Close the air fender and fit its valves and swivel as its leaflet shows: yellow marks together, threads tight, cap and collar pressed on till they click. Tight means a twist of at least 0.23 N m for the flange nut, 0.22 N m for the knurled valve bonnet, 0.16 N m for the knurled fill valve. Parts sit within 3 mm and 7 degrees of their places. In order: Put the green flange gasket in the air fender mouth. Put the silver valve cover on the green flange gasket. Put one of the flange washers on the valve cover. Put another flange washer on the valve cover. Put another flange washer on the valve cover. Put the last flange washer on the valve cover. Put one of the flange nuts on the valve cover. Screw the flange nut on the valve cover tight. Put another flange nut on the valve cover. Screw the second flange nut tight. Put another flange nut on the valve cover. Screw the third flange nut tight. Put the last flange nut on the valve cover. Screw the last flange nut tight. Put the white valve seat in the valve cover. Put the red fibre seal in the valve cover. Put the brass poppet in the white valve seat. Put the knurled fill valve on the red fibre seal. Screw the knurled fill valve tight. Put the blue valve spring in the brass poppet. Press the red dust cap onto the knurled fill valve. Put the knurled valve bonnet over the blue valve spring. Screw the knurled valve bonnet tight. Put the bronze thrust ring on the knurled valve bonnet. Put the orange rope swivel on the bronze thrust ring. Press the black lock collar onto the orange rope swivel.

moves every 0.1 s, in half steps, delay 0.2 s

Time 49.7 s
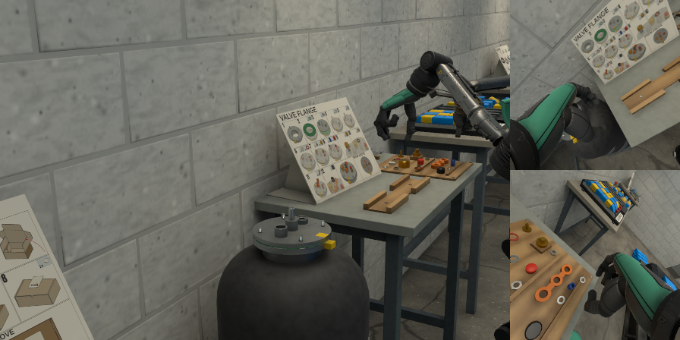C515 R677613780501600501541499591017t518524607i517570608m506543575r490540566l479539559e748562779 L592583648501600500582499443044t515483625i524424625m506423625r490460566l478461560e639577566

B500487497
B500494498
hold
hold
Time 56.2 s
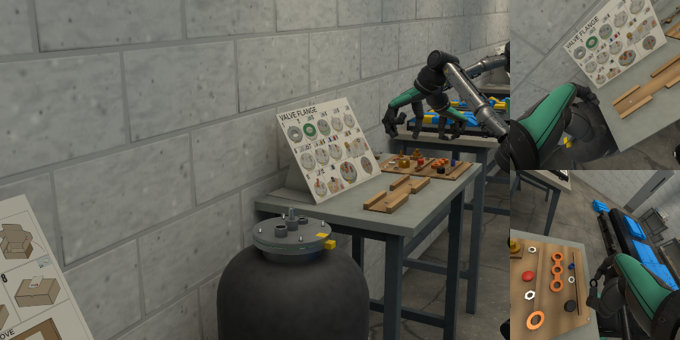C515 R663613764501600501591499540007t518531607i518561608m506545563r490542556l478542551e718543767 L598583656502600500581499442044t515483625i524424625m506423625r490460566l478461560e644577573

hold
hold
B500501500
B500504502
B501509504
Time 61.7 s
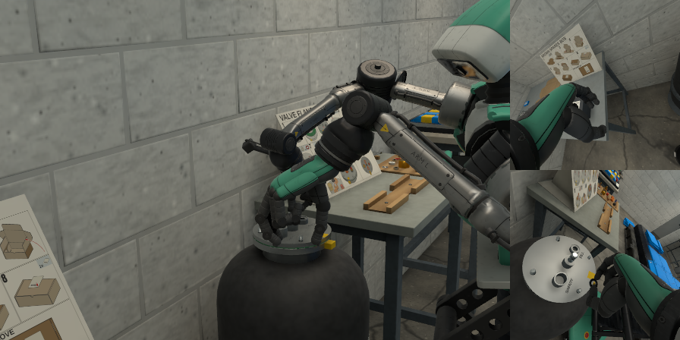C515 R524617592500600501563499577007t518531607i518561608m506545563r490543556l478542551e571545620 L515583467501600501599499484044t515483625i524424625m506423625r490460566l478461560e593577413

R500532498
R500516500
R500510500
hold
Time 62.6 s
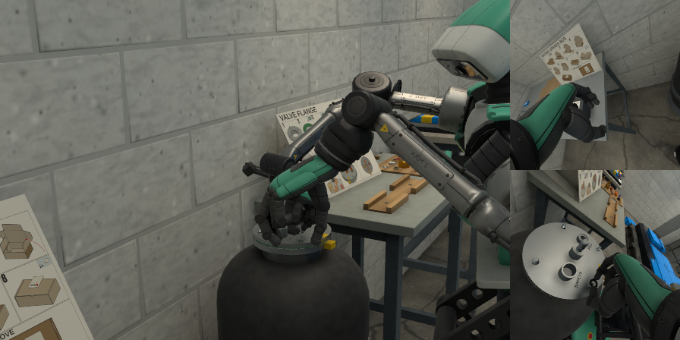C515 R524629592500600501563499577007t517531607i518561609m506545563r490543556l478542551e569552618 L514583467501600501599499484044t515483625i524424625m506423625r490460566l478461560e593577413

R504514499498498502500
R504516499
R502512500
R502508500
hold
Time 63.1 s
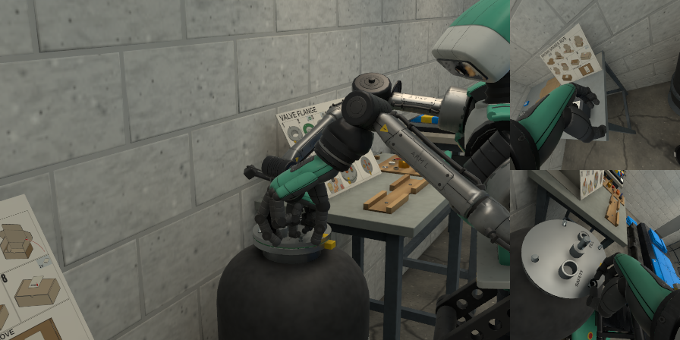C515 R524632592499600500563501578007t517531607i518561609m506545563r490543556l478542551e569552619 L514583467501600501599499484044t515483625i524424625m506423625r490460566l478461560e593577413

hold
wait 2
R500506500
R500512500
R500510500
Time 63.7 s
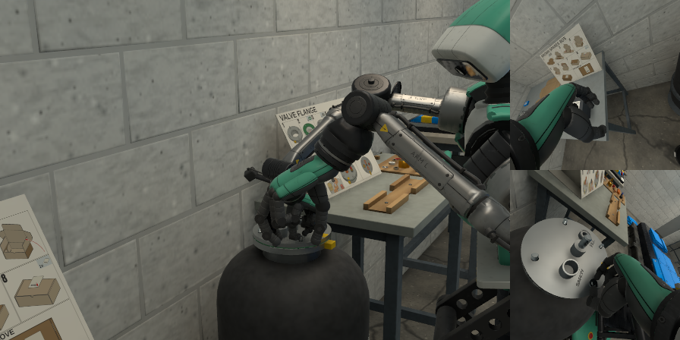C515 R524633592499600500563501578007t517531607i518561609m506545563r490543556l478542551e569553619 L514583467501600501599499484044t515483625i524424625m506423625r490460566l478461560e593577413

hold
hold
hold
Rt500502499i501497498
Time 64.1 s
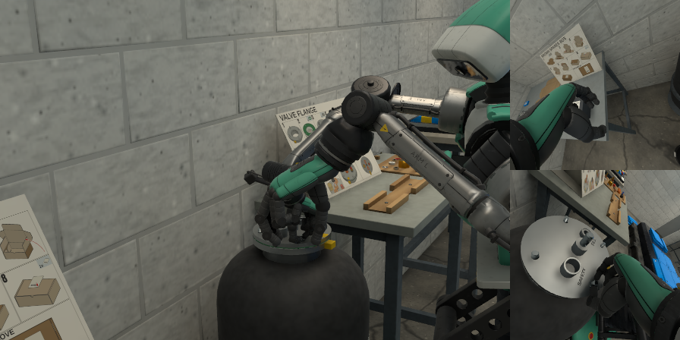C515 R524634592499600500563501578007t517531607i518561609m506545563r490543556l478542551e569554619 L514583467501600501599499484044t515483625i524424625m506423625r490460566l478461560e593577413

Rt499500500i500499500
Rt500499500i500501500
Rt500498500i500502500
Rt500497500i499503500
Rt500494500i499507500m500499505r500498504l500498504
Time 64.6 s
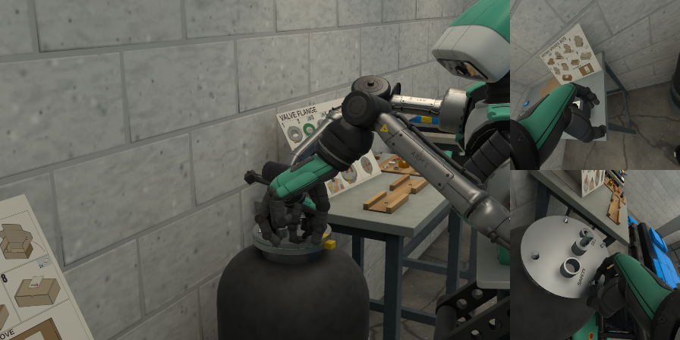C515 R524634592499600500563501578007t517531607i518561609m506545563r490543556l478542551e569554619 L514583467501600501599499484044t515483625i524424625m506423625r490460566l478461560e593577413

Rt500496500m500498507r500499504l500499503
Ri500504499m500498507r500498507l501498506
Ri500501499m500500506l500499503
Rm500500505r500500504l500500503
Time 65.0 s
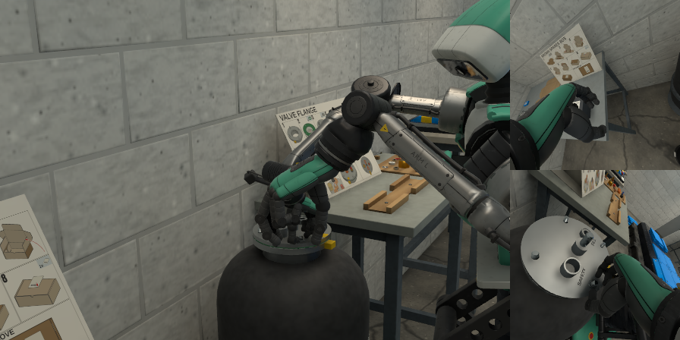C515 R524634592499600500563501578015t517526607i517568609m506544568r490541559l478541554e569554619 L514583467501600501599499484044t515483625i524424625m506423625r490460566l478461560e593577413

Rr500500502l500500502
R500498500r500500502
R502490500
R502478500r500500502l500500501
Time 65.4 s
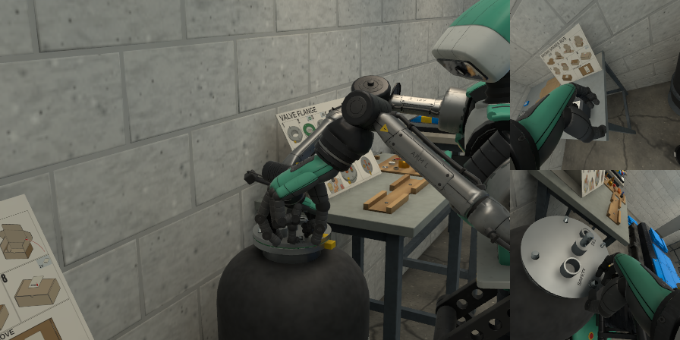C515 R524634592499600500563501578015t517525607i517568608m506543574r490541564l478540558e569554619 L514583467501600501599499484044t515483625i524424625m506423625r490460566l478461560e593577413

R500458500
R500438500
R500422500500496500500
R500416502500486500500l501499501
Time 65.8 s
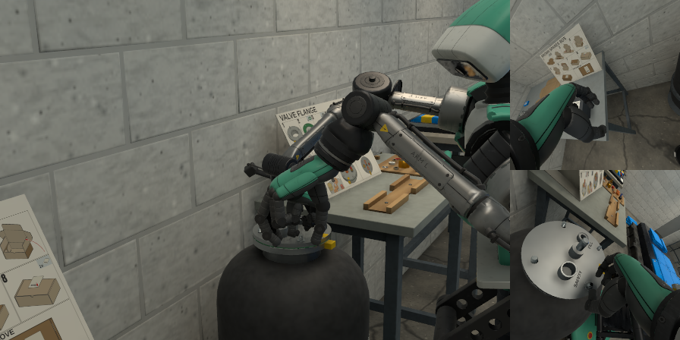C515 R524628592499600500563501578015t517525607i517568608m506543574r490541566l478540559e569552619 L514583467501600501599499484044t515483625i524424625m506423625r490460566l478461560e593577413

R499432506500464500500e519444506
R498464512500438500500e523440507
R497490514500420500500e527452518
R499500514500412498500e532468533
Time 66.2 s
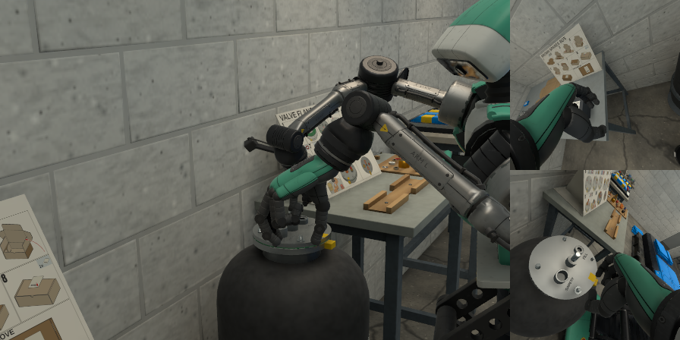C515 R524613592499600499548501588015t517525607i517568608m506543574r490541566l479539560e572542621 L514583467501600501599499484044t515483625i524424625m506423625r490460566l478461560e593577413

R497498516500412500500e538476544
R499500516500414500500e542494557
R497500514500416502500e546496558
R498498512500420502500
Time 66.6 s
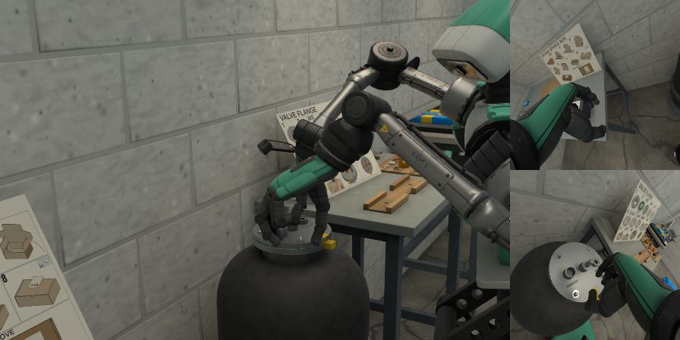C515 R524613596500600499488501599015t517525607i517568608m506543574r490541566l479539560e579534627 L514583467501600501599499484044t515483625i524424625m506423625r490460566l478461560e593577413

R500500510500430500500
R498500508500446500500
R499500506500466500500
hold
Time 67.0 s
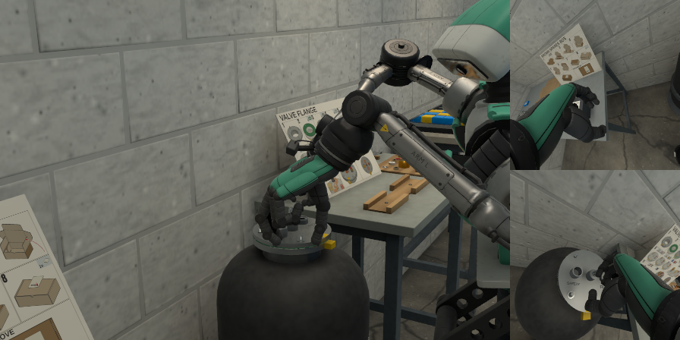C515 R523613598500600499438501579015t517525607i517568608m506543574r490541566l479539560e589534638 L515583467501600501599499484044t515483625i524424625m506423625r490460566l478461560e593577413

hold
hold
B500499500
B500495498
B499490496
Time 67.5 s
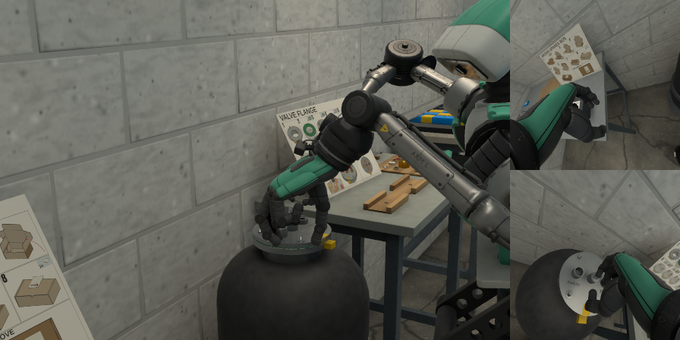C515 R523613598500600499431501572015t517525607i517568608m506543574r490541566l479539560e592534641 L514583467501600501599499484044t515483625i524424625m506423625r490460566l478461560e593577413

B498485494
B498480493
B498474491
B497469488
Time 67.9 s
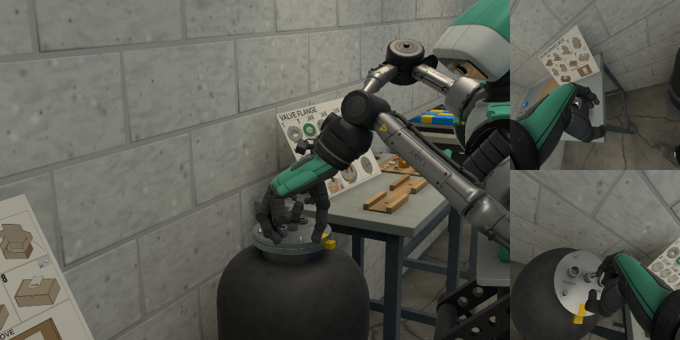C515 R525613602500600499432501573015t517525607i517568608m506543574r490541566l479539560e595534645 L515584471502600501599499483044t515483625i524424625m506423625r490460566l478461560e593577417

B496464486
B496460485
B495455484
B495452482
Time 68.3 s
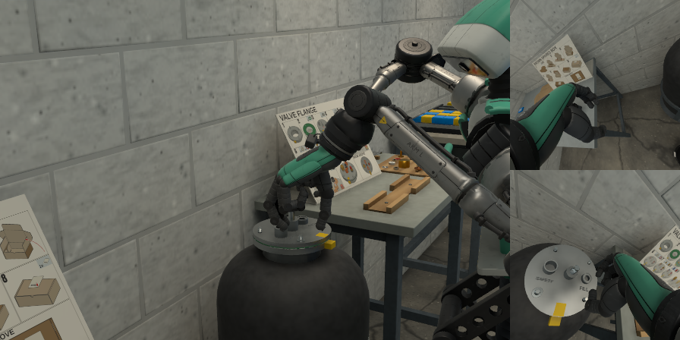C515 R533613617500600499434501575015t517525607i517568608m506543574r490541566l479539560e604534657 L518584486502600501598499480044t515483625i524424625m506423625r490460566l478461560e595577429

B494448480
B494445479
B493441478
B493439478
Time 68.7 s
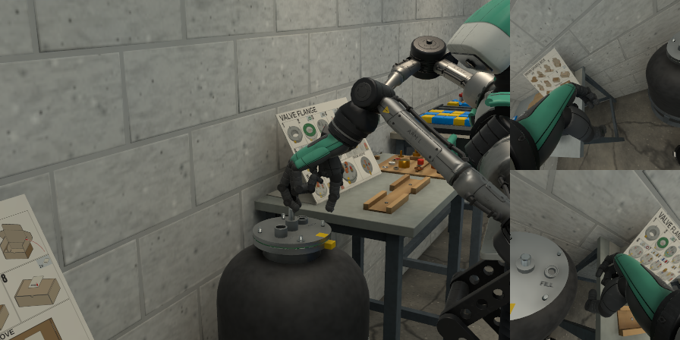C515 R546613640500600499438501579015t517525607i517568608m506543574r490541566l479539560e618534676 L525583509501600501597499475044t515483625i524424625m506423625r490460566l478461560e598577449

B493437477
B493435476
B493434475
B492433475
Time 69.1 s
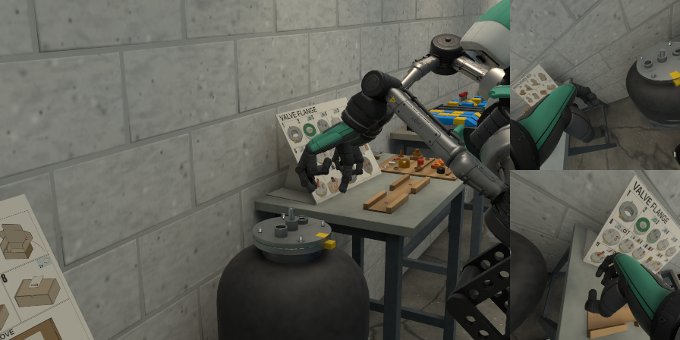C515 R564613667500600499443501582015t517525607i517568608m506543574r490541566l479539560e639534699 L535583539502600500595499469044t515483625i524424625m506423625r490460566l478461560e604577474

B492433475
B492433475
B493434475
B492434475
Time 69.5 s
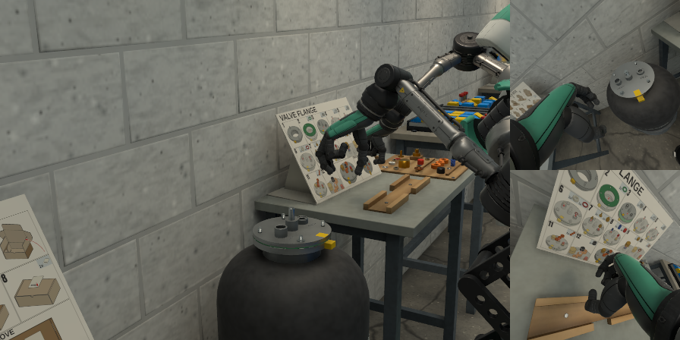C515 R586613697500600499449501586015t517525607i517568608m506543574r490541566l479539560e663534723 L548583570502600500592499462044t515483625i524424625m506423625r490460566l478461560e612577500

B493436476
B493438477
B493440478
R498498498500498500500 B493442478
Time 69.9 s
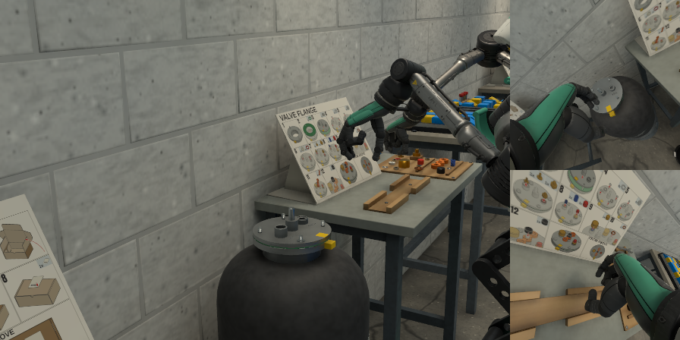C515 R610613724500600499456501590015t517525607i517568608m506543574r490541566l479539560e689534744 L563583601502600500590499455044t515483625i524424625m506423625r490460566l478461560e622577526

B494446479
B495449481
B495453483
B496457484
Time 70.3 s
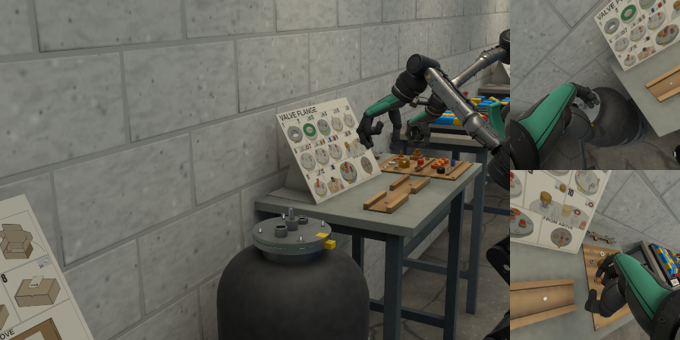C515 R633613746500600499461501592015t517525607i517568608m506543574r490541566l479539560e713534762 L578583626501600500587499450044t515483625i524424625m506423625r490460566l478461560e632577548

B496461485
B496466487
R500500500 B497471489
B498476491
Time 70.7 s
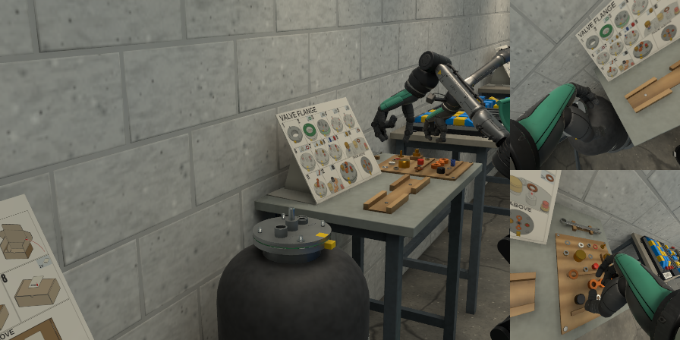C515 R651613762500600499465501594015t517525607i517568608m506543574r490541566l479539560e731534774 L590583645501600500584499446044t515483625i524424625m506423625r490460566l478461560e640577565

B498481493
B498487495
B499492497
hold
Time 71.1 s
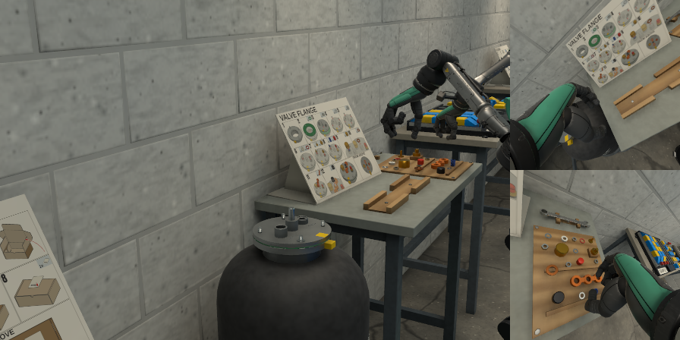C515 R662613771499600499467501595015t517525607i517568608m506543574r490541566l479539560e743534781 L598583656501600500583499444044t515483625i524424625m506423625r490460566l478461560e646577574

hold
hold
hold
hold
